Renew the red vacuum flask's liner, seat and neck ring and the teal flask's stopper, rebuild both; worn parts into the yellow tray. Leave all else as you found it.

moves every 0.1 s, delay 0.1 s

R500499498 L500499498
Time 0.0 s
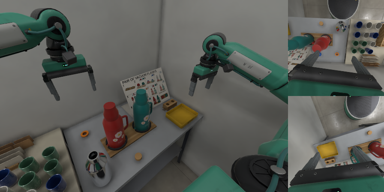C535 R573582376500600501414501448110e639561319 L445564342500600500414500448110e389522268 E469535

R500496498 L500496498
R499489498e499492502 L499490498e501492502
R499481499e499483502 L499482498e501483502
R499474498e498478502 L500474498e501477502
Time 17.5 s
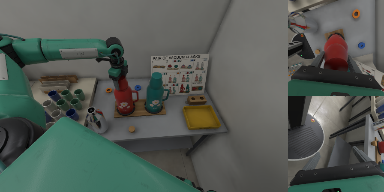C550 R536690262433568529456432558110e552644155 L473623374500600501537499593074e388556340 E527550

L501499498500495500513
hold
L500499498
hold
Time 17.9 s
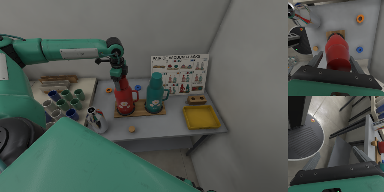C550 R536690262433568529456432558110e552644155 L474623374500600501520500598086e388556340 E527550

L500499499500502500500
L500499499500513500500
Re500501501 L501498498500526500500e501497501
L501498498499540500500
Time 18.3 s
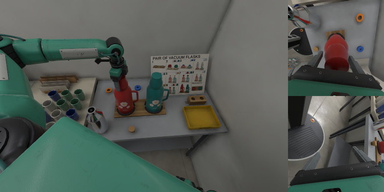C550 R536690262433568529456432558110e552644155 L473623374500600500523500597087e388557340 E527550

L501498499499550500500
L500499499500555500500
L500499499500556500500e500498500
L500499498500555500500
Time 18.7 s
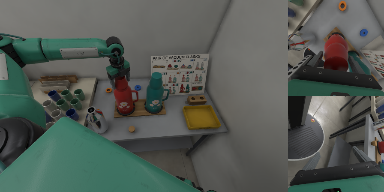C550 R536690262433568529456432558110e552644155 L473623374500600500581500558087e388556340 E527550

L501499498500551500500
L501499498500539500500
L500498499500526500500
L500499499500514500500
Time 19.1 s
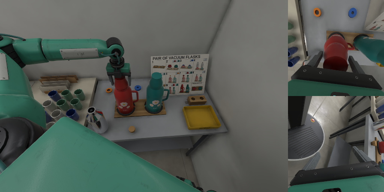C550 R536690262433568529456432558110e552644155 L474623374500600500600500492087e388556340 E527550

L500499499500505500460
L501499499500500500460
L501499499500499500460
L501499498500500500490
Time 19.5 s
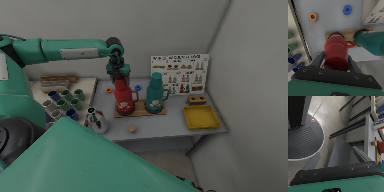C550 R536690262433568529456432558110e552644155 L473623374500600500598500479074e388556340 E527550

L501499498500498500490
L501499499500487500490
L500499499500474500500e501496500
L500499499501460500500
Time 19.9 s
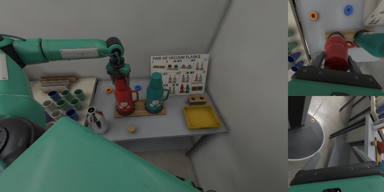C550 R536690262433568529456432558110e552644155 L474623374500600500599500487074e388557341 E527550

L501498498501450500500
L500498499501445500500
L500498499501445500500
L500497499501446501500e501499501
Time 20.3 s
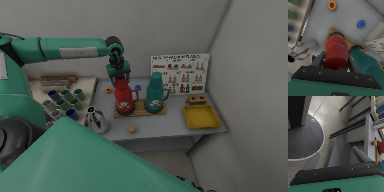C550 R536689262433568529456432558110e552644155 L474623374500600500591500542074e388555340 E527550

L500496499501449501500
L500496499500460501500
L500497498500473500500
L500497498500486500500
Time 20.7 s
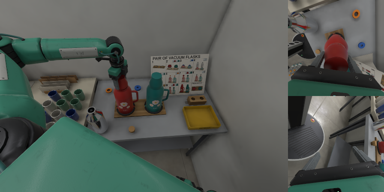C550 R536690262433568529456432558110e552644155 L473622374500600500532500595074e388556340 E527550

hold
hold
L501499499
L501497499
L501486499
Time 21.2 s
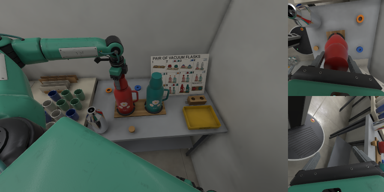C550 R536690262433568529456432558110e552644155 L473622374500600500520500598074e388556340 E527550

L501474498e500489499
L500464498
L500460500500501500500
L498467507500505500500
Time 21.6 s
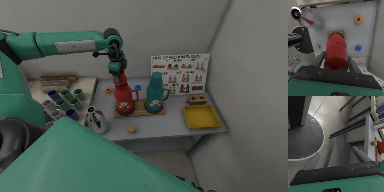C550 R536689262433568529456432558110e552644155 L473612374500600500520500598074e387552340 E527550

L495478517500511500500
L491490531500524500500
L487500543500536500500
L486510547500541501500
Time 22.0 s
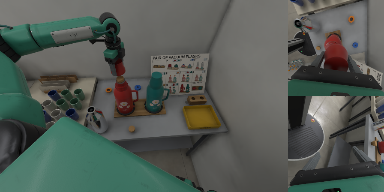C550 R536689262433568529456432558110e552644155 L471602381500600500538500593074e388550340 E527550

L486519545501542500500
L488533538501545500500e511507509
L490545532501548500500e510510508
L492555525501550500500e511515509
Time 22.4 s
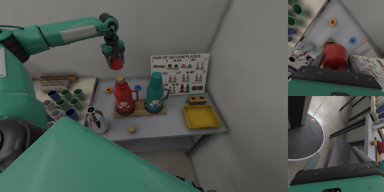C550 R536689262433568529456432558110e552644155 L465611400500600499584500554074e392553343 E527550

L494560519500551500500e511518508
L496562513500551500500e511519507
L497562509501550499500e513521508
L498563506501551499500e513522507
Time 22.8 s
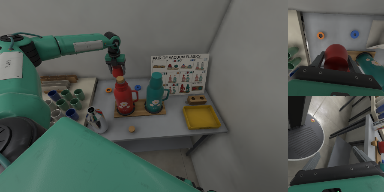C550 R536689262433568529456432558110e552644155 L463635409499600499599500484074e397559347 E527550

L498563504501551500500e515523507
L499564501500551500500e517526507
L499561500500548500500e518527506
L500554499500536499500e517525505
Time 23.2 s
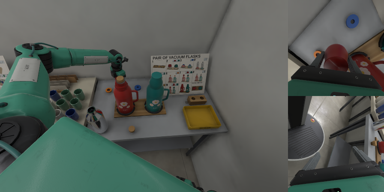C550 R536689262433568529456432558110e552644155 L462661412499600499563500422074e404569350 E527550

L500543499501523499500
L500531498501511500500
L500519498
L501508498500501500500
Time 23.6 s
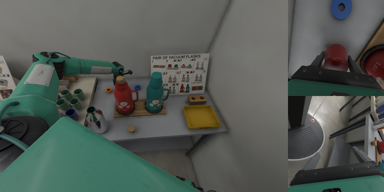C550 R536689262433568529456432558110e551644155 L461681412500600500529500404074e409578352 E527550

L500502499
L500500499500500500500
hold
L500500498500499500521
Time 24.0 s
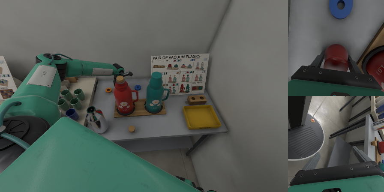C550 R535689262433568529456432558110e551644155 L462683413500600500528500404074e410579352 E527550

hold
L500500498
hold
L501496499
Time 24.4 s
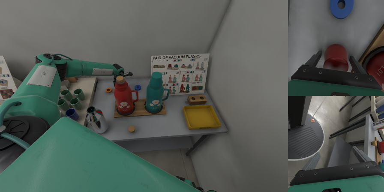C550 R536689262433568529456432558110e552644155 L462683412500600500529500404095e410579352 E527550

L501485499
L500472499
L500461499
L501454499500503500500
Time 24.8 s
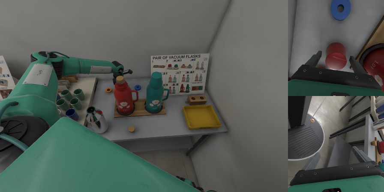C550 R535689262433568529456432558110e551644155 L462676412500600500529500404095e408576351 E527550

L503450498499515500500
L505447496499529500497
L509447493500542500500e493477499
L513450490500550500500
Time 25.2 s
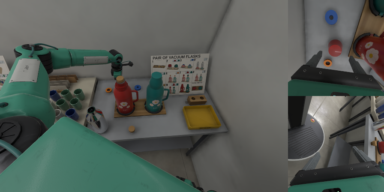C550 R536689262433568529456432558110e552644155 L463655411500600500501500400092e402568349 E527550

L519454485499553500500
L523458481499553501500
L527460478499553500500
L527463474499554500500
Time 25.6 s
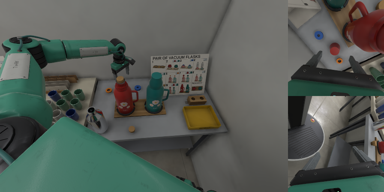C550 R536690262433568529456432558110e552644155 L470639406500600500439500421092e400561349 E527550

Re500501501 L522464469499553500500e499487499
L514463466500553500500e494486496
L504464463499553500500e488488492
L497465462499552500500e483490488
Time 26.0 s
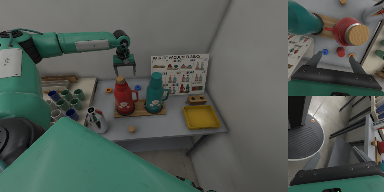C550 R535690262433568529456432558110e551644155 L478622392500600501400500497092e398556348 E527550

L491466462499551500500
L489470464499545500500
L490478470499530500500
L493487478499515500500
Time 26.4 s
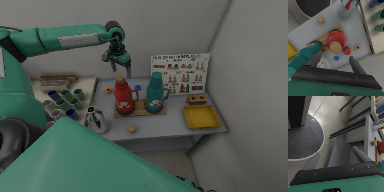C550 R536689262433568529456432558110e552644155 L475608378500600501421500561092e390552342 E527550

L497494488
hold
L500499499500500501500
hold
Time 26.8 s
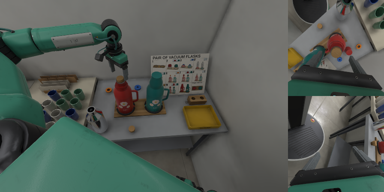C550 R536689262433568529456432558110e552644155 L474606374500600500426500567092e387552340 E527550

L501498498500500500500
L501498498
hold
hold
L500509499
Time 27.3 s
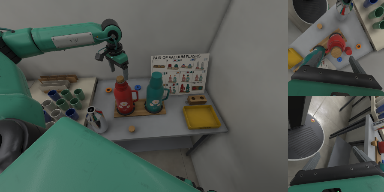C550 R536689262433568529456432558110e552644155 L474606374500600500426500567092e387552340 E527550

L500519499
L500526499
L500528499
L500529498e503504502
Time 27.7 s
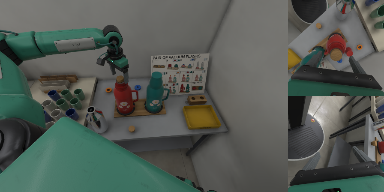C550 R536689262433568529456432558110e552644155 L473612374500600500426500567092e388554340 E527550

L500528498
L501523498
L501516498
L501508499
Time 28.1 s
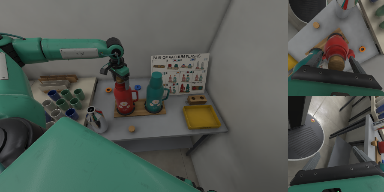C550 R536689262433568529456432558110e552644155 L473625374500600500426500567092e388556341 E527550

L500502499500500500460
L500499498500500500460
L500498498500500500460
L501499498500500500490
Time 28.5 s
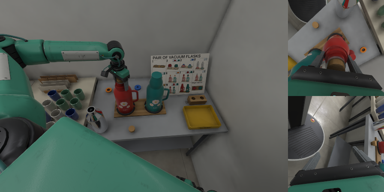C550 R536689262433568529456432558110e552644155 L473627374500600500426500567073e388556341 E527550

L501499499500498500490
L501498498500487500490
L501498498500474500500
L500498498501459500500
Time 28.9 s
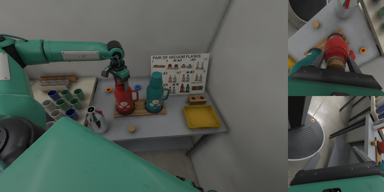C550 R536689262433568529456432558110e552644155 L474627374500600500422500562073e389557341 E527550

L500498499501449500500
L500498499501444500500e500500500
L500498499501444500500
L500498499501444501500
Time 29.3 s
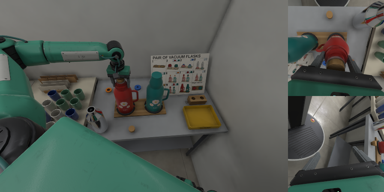C550 R536689262433568529456432558110e552644155 L473627374500600500400500500073e388558340 E527550

L500498498500444501500e501499501
L500498498500443501500
L500498498500443501500
L500498498500444501500e501500502
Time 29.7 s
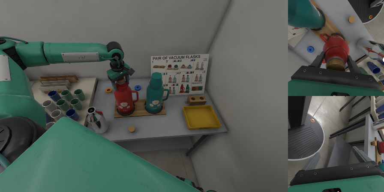C550 R536690262433568529456432558110e552644155 L473628374501600500432501427073e388558340 E527550

L500498498500444501500
L500498498500443501500
Re500501501 L500498498499444501500e502499502
L501498498499444500500
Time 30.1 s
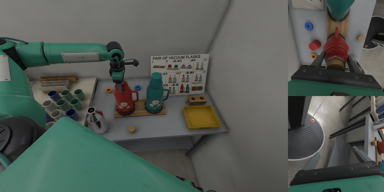C550 R536690262433568529456432558110e552644155 L473628374501600501497501400073e388559340 E527550

L501498498500444500500
L501498497500444500500
L501498498500443500500e500499501
L501498498500443500500
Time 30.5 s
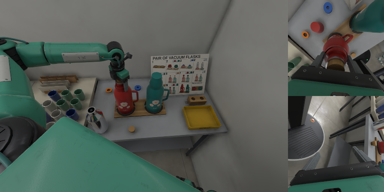C550 R536690262433568529456432558110e552644155 L473628374500600501577501436073e388559340 E527550

L501498498500444500500
L500498498500444500500
L500498498500444500500e500499501
L500498498500443500500
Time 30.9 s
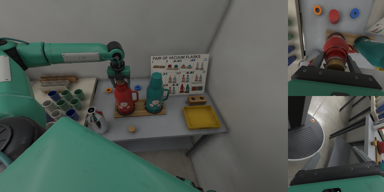C550 R536690262433568529456432558110e551644155 L473628374500600501599500513073e388559340 E527550

L501498499500444500500
L501498499500447500500
L501498498500450500500e501499501
L500498498500461500500
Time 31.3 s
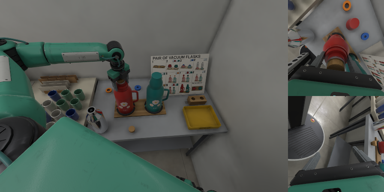C550 R536690262433568529456432558110e552644155 L473628374500600500567500575073e388559340 E527550

L500498498500473500500
L500498498500486501500
L501498498500495501514
hold
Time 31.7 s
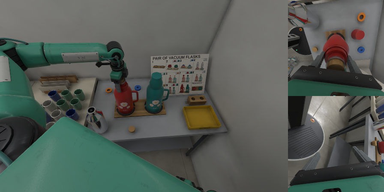C550 R536690262433568529456432558110e552644155 L473628374500600500521500598073e388559340 E527550

hold
L500499499
L500499499500503500500
L500499499500514500500
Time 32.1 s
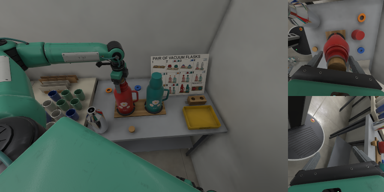C550 R536690262433568529456432558110e551644155 L474628374500600500520500598087e388559341 E527550

L500499499500528500500
L500499499500543500500e500498501
L500499498500553500500
L501499498500558500500
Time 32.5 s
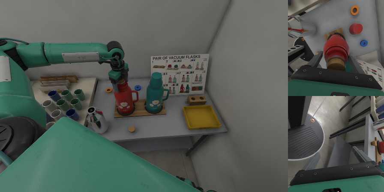C550 R536690262433568529456432558110e551644155 L473628374500600500547500588087e388559340 E527550

L501499498499560500500
Re500501501 L500499499499559500500e501497501
L500499499500559500500
L501498499500560500500
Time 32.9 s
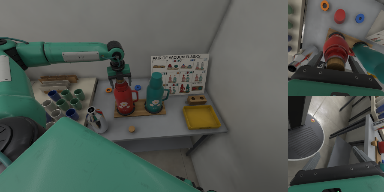C550 R536689262433568529456432558110e551644155 L473627374500600500599500514087e388558341 E527550

L501499498500560500500
L501499499500560500500e500499501
L500499499499560500500
L500498499499559500500
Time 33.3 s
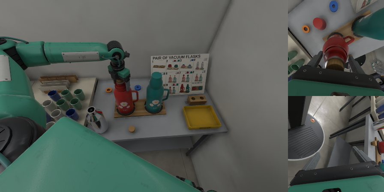C550 R536689262433568529456432558110e551644155 L473627374500600500575501433087e388558341 E527550

L500499498499560499500e499499500
L500499498500560499500
L501499499500560500500
L501499499500559500500e501499502
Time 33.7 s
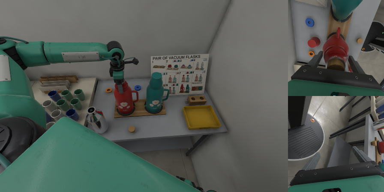C550 R536690262433568529456432558110e551644155 L473628374500600500498500400087e388558340 E527550

L501499499500559500500
L500498498500559500500
L500499498499560500500
Re500501501 L500499499499558500500e501497501
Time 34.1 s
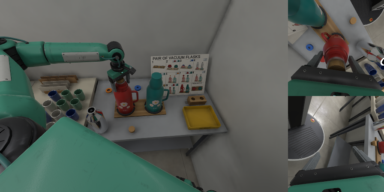C550 R536690262433568529456432558110e551644155 L473628374500600500423500436087e388559340 E527550

L501499499500554500500
L501498499500543500500
L500499498500529500500
L500499498500515500500
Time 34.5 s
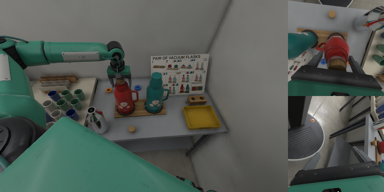C550 R536690262433568529456432558110e551644155 L474628374500600500400500501087e388558341 E527550

hold
hold
L500499499500500500460
L500499499500500500460
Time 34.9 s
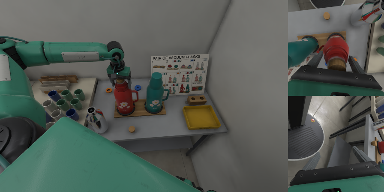C550 R536690262433568529456432558110e551644155 L474628374500600500402500520087e388558341 E527550

L500499499500500500460
L501499499500500500490
L501498498500498501490
L501498498500486501490
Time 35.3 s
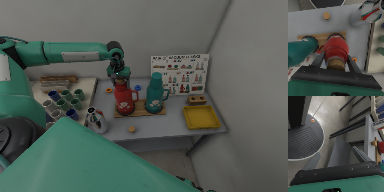C550 R536690262433568529456432558110e551644155 L473628374500600500402500520073e388558340 E527550

L501498499501472500500
Re500501501 L500499499501457500500e500498500
L500498499501447500500
L500498499501441501500
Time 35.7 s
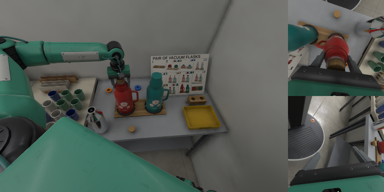C550 R536690262433568529456432558110e551644155 L474628374501600500404500474073e388558340 E527550

L500498499500441501500
Re500501501 L500498498500441501500e501499501
L500498498500440501500
L500498498500440501500
